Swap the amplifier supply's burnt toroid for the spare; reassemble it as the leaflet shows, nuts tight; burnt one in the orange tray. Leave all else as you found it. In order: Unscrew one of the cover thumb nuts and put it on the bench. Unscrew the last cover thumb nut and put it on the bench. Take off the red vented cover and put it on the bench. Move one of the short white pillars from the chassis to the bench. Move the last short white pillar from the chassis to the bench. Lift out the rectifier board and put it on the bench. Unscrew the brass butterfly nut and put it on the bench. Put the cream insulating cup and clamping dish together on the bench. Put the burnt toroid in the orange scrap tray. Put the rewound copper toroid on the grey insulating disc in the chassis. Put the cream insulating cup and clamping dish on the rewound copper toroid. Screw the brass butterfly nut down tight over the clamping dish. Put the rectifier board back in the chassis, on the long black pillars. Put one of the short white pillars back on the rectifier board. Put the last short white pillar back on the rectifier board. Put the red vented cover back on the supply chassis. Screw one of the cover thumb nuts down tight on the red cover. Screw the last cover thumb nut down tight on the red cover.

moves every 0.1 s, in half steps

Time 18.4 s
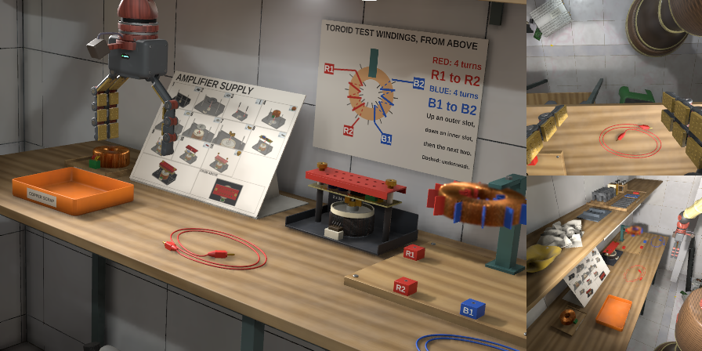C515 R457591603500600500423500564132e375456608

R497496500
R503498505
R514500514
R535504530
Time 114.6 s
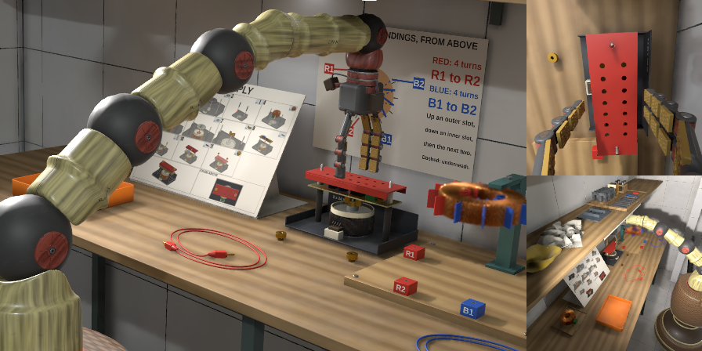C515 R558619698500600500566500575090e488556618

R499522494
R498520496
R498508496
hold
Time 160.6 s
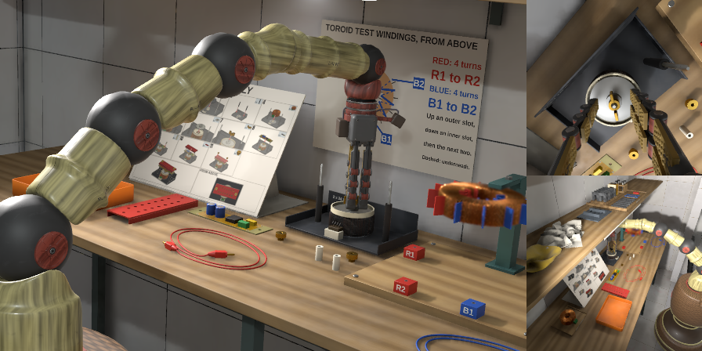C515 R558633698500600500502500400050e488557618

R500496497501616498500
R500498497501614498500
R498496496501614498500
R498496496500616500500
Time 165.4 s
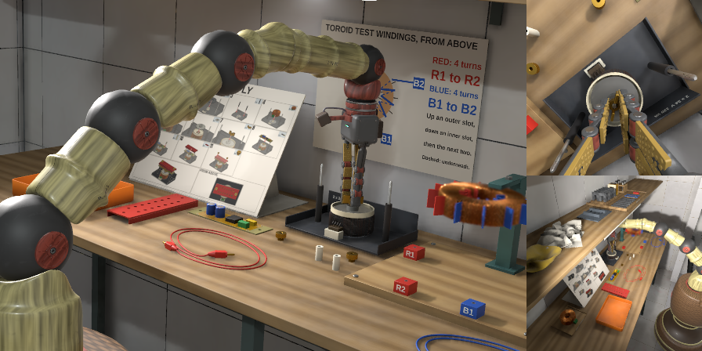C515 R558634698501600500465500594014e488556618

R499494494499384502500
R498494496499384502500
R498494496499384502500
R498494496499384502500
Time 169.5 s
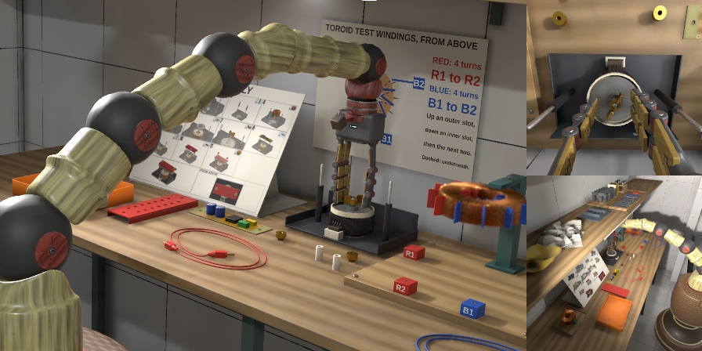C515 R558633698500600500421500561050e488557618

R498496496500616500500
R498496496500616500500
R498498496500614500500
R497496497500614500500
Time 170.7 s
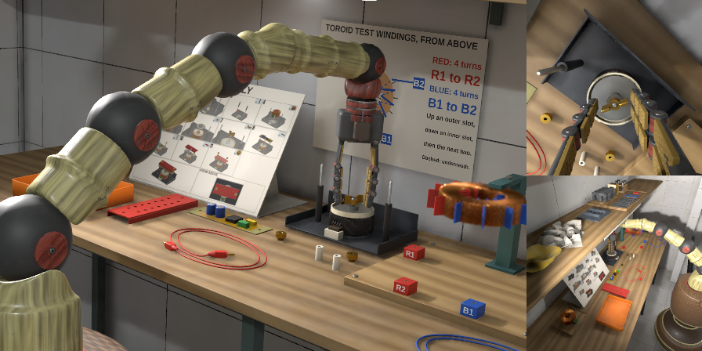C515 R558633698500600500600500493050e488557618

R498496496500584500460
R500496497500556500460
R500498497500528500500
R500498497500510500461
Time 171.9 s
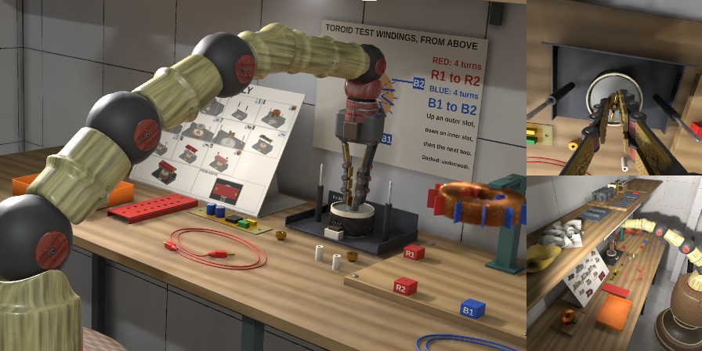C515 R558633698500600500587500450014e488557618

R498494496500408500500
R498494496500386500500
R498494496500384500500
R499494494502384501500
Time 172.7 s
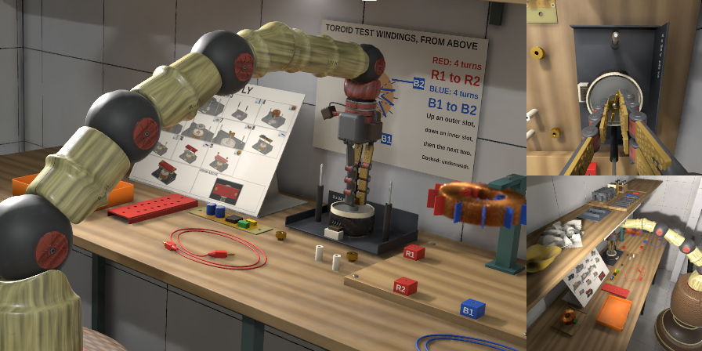C515 R558633698500600500553500585014e488556618

R499494494500386500500
R499494494500384500500
R499494494499384502500
R498494496499384502500
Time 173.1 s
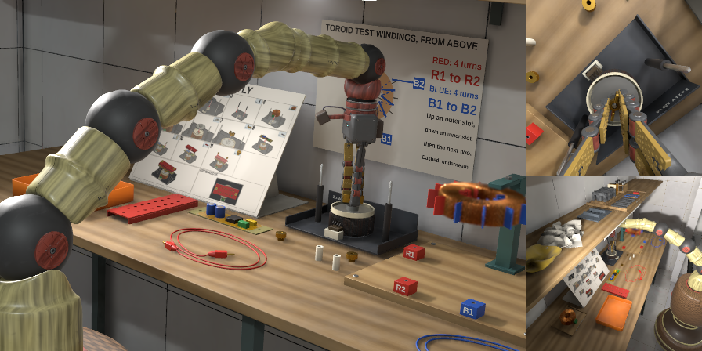C515 R558633698500600500475500597014e488556618

R498494496500384500500
R498494496500384500500
R500494497499384502500
R500494497499384502500
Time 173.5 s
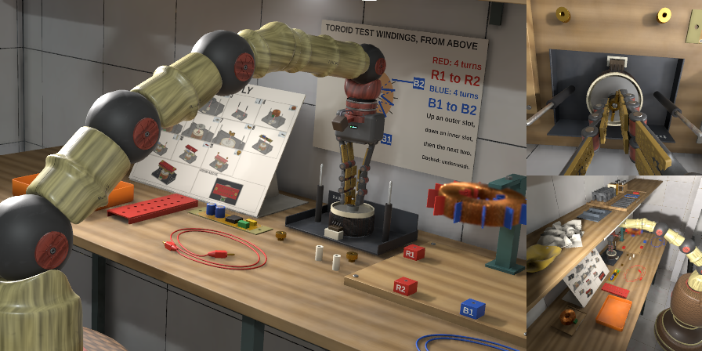C515 R558633698500600500412500548014e488557618

R500494497500384500500
R498494496500384500500
R498494496500384500500
R498494496499386502500
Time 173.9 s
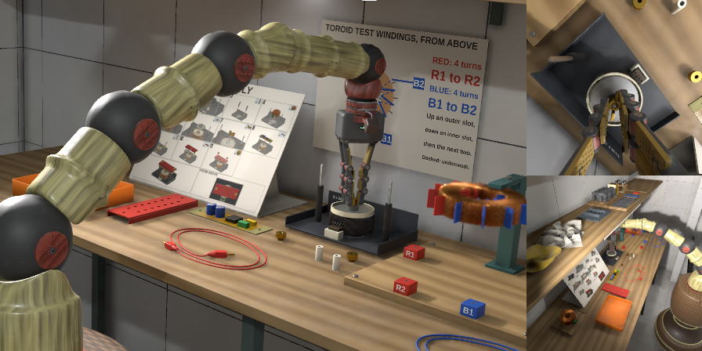C515 R558633698500600500405500468014e488557618

R498494496499386502500
R498494496500384500500
R498494496500384500500
R498494496500384500500
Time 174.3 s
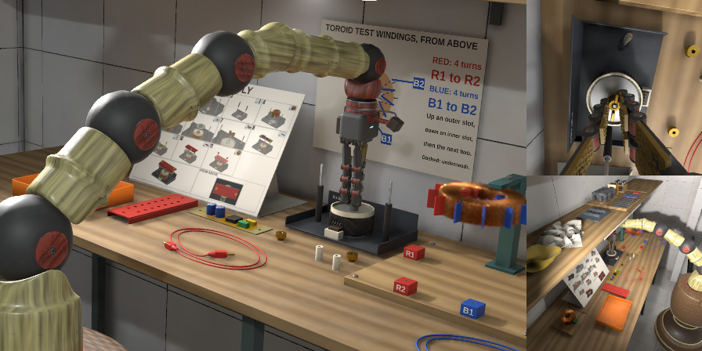C515 R558633698500600500458500409014e488557618

R498494496500384500500
R498494496500384500500
R498494496500390500536
R498494496500414500500
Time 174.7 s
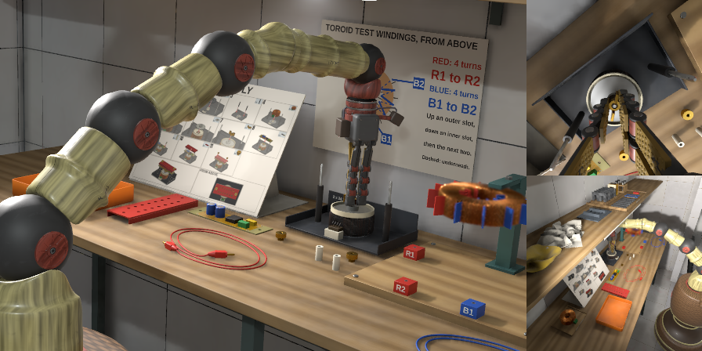C515 R558633698500600500536500407014e488556618

R498494496500444500500
R498494496500472500500
hold
hold
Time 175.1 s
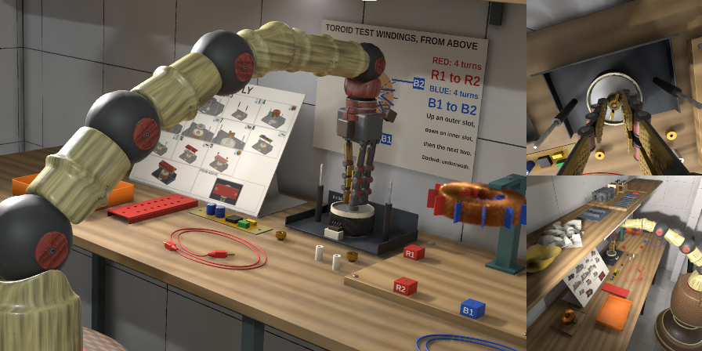C515 R558633698500600500559500420022e488556618

hold
hold
hold
hold
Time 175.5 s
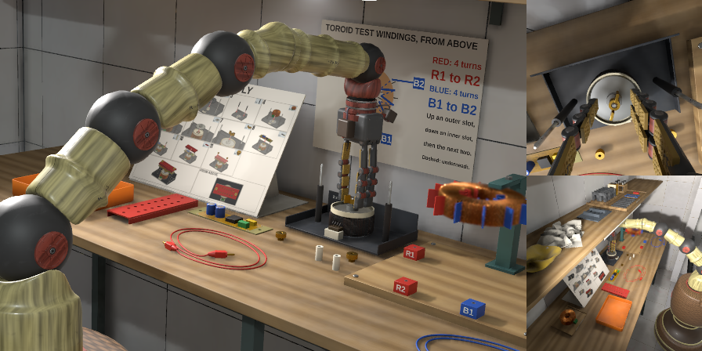C515 R558633698500600500559500419050e488557618

hold
R500496497500542500500
R500496497500584500500
R500498497500604500500
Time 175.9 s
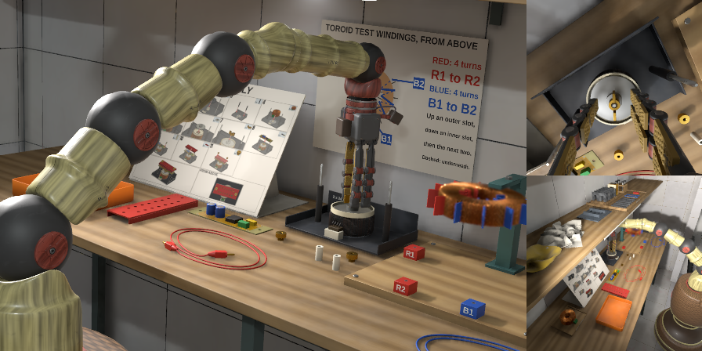C515 R558633698500600500535500406050e488557618

R500498497500606500500
R500496497500606500500
R500496497500606500500
R498496496500606500500
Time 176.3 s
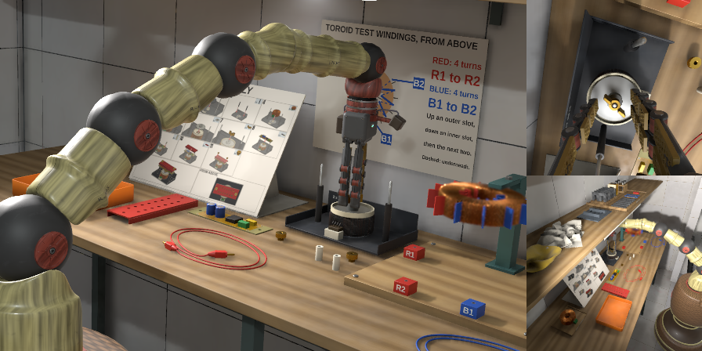C515 R558633698500600500453500412050e489557618

R498498496498606499500
R500496497500606497500
R500496497501604498500
R499496494500604500500
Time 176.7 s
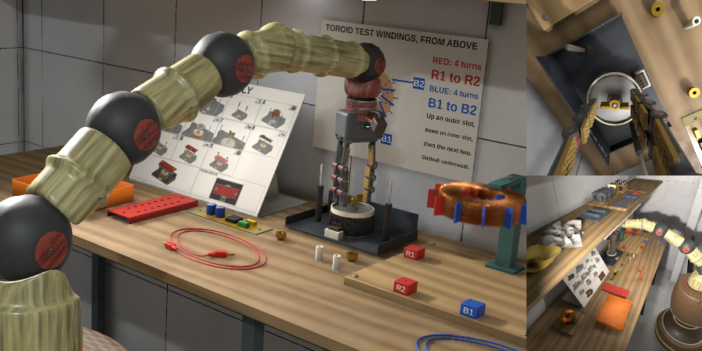C515 R558633698500600500409500459050e488557618

R499496494500606500500
R500498497500606500500
R498496496501606498500
R498496496500606500500
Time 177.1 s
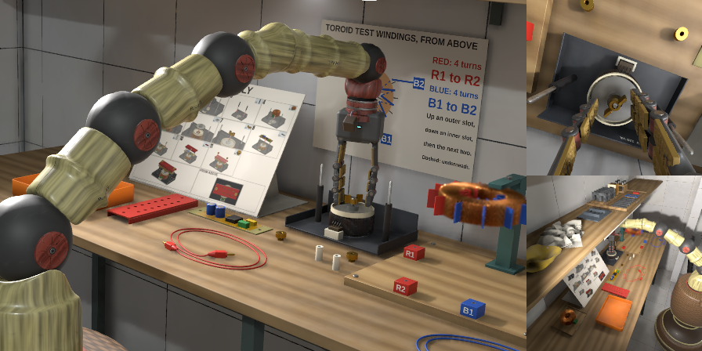C515 R558633697500600500409500541050e488557618

R498496496500602500460
R500498497500580500460
R498498496500552500460
R498496496500526500500
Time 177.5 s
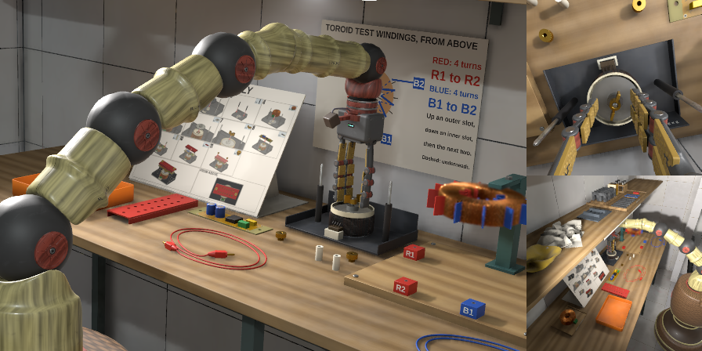C515 R558633697500600500440500580048e488557618

hold
R500496497501500498463
hold
R497496497500500500500
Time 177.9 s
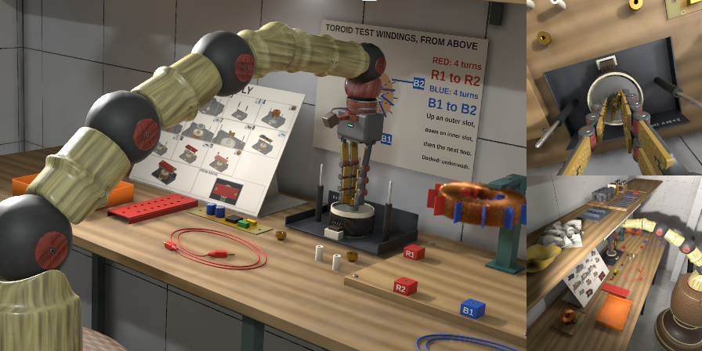C515 R558633698500600500441500581017e488557618

hold
hold
hold
R501496496500458500500
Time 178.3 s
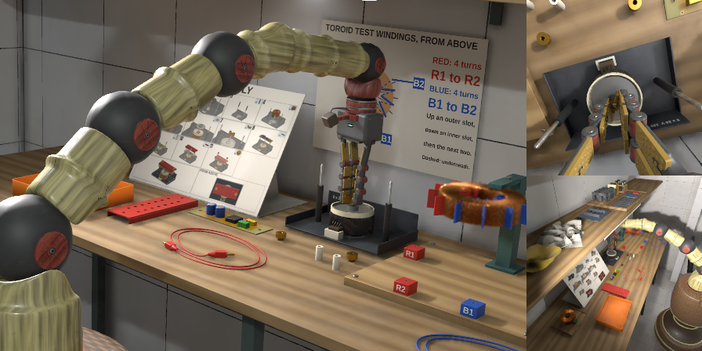C515 R558633698500600500440500580014e488557618

R501494496500416500500
R500492497500396500500
R500492497500394500500
R500490497500394500500
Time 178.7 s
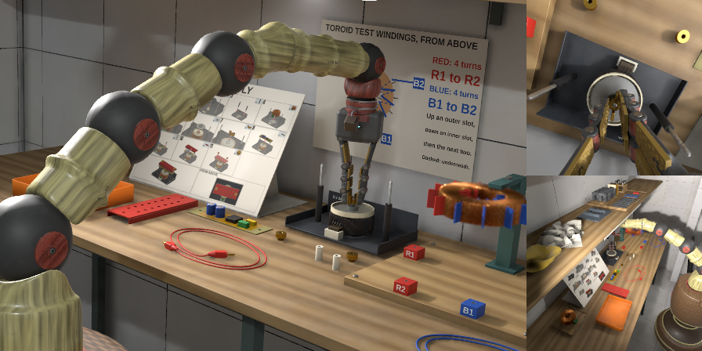C515 R558633698501600500402501519014e488557618

R500490497499394502500
R500490497499394502500
R500490497500394500500
R498490496502394501500
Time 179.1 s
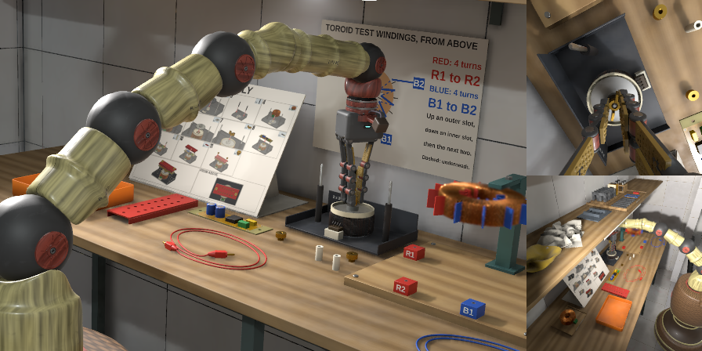C515 R558633698500600500415500447014e488557618

R498490496500394500500
R498490496500394500500
R498490496500394500500
R498490496500394500500
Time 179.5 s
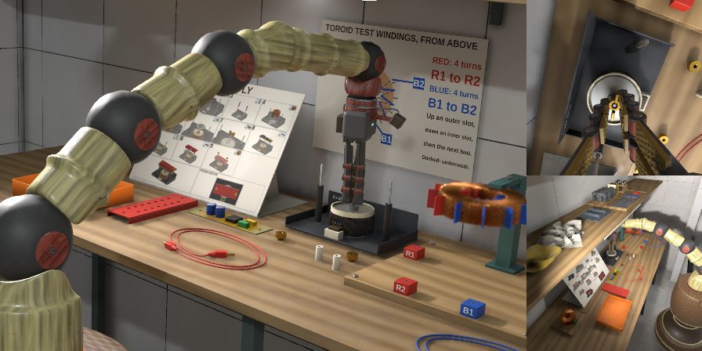C515 R558631698501600500474500404014e488556618

R497494497499394502500
R497504497499394502500
R498504496499398502500
R498498496502420501500
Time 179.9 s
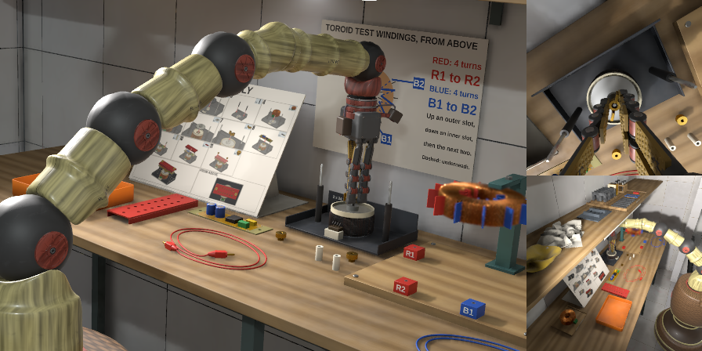C515 R558632698500600500544500410014e488557618

R498496496500446500500
R498496496500474500500
hold
hold
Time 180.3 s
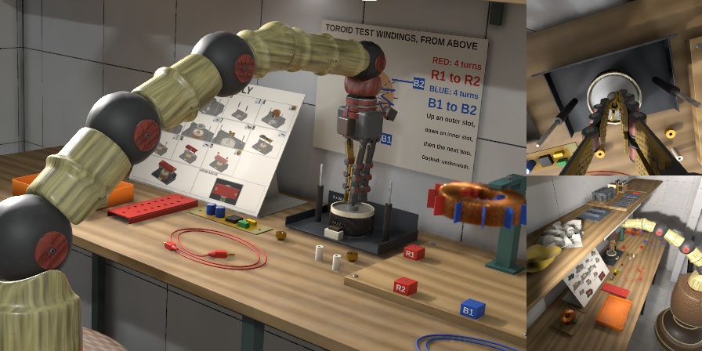C515 R558632698500600500559500419014e488557618

R498484496500500500500
R498470496
R498462496500502500500
R497468495500510500500
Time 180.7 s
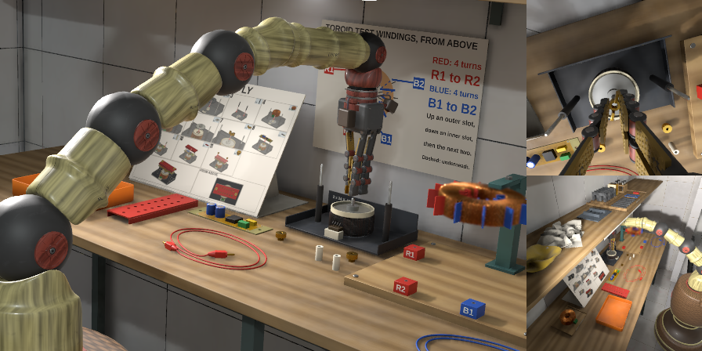C515 R558627698500600500559500419014e488556618

R488478486500526500500
R477486471500542500500
R459498449501560498500
R446510433501574498500
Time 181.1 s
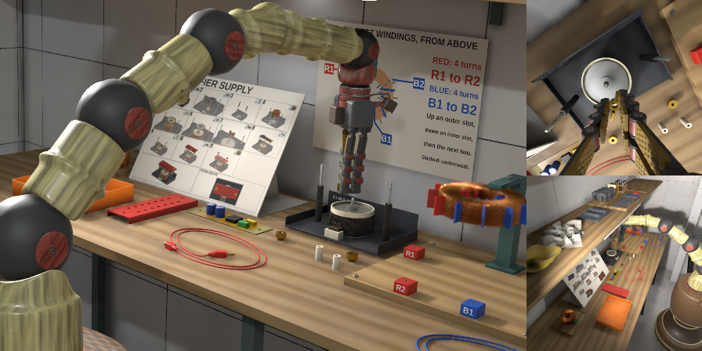C515 R552626691501600500528500404014e484547613

R436526423500586500500
R436536423499594502500
R446554433499600502500
R457564448499598502500
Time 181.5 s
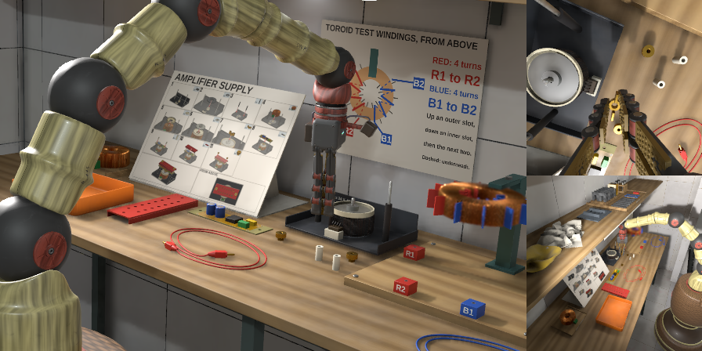C515 R540635677501600500462501408014e474534602

R473568466499584502500
R487560482500566500500
R495544493500542500500
R497530495500522500522
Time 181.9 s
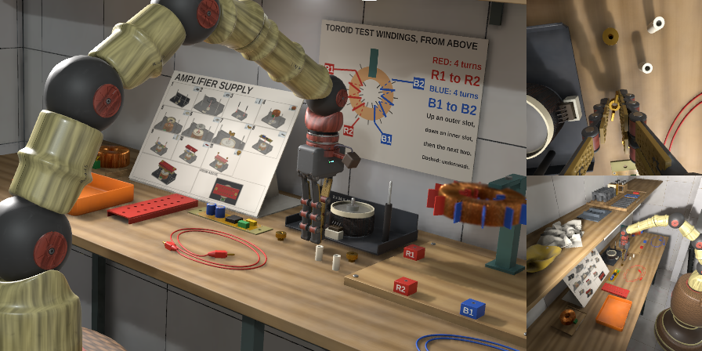C515 R538647674500600500428500431014e473534601

R500520497500510500500
R500518497
hold
R498502499
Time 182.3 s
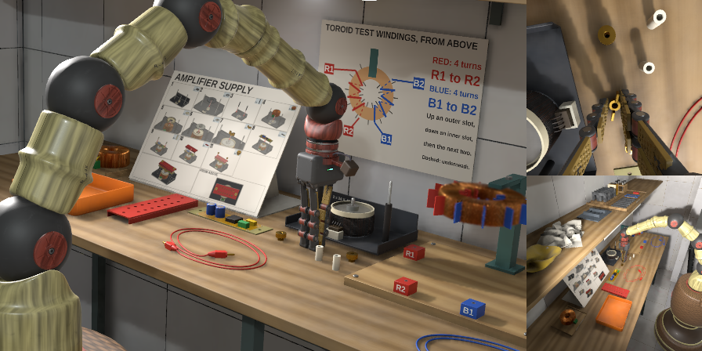C515 R538650674500600500426500433022e474536602

hold
hold
hold
hold
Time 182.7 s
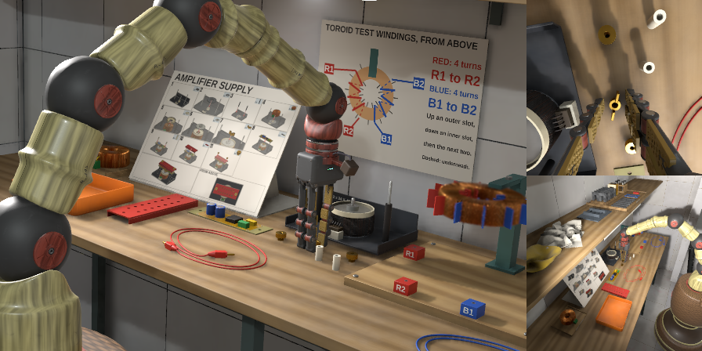C515 R538650674500600500426500433036e474536602

R498484496
R498462496
R500428497
R500408497
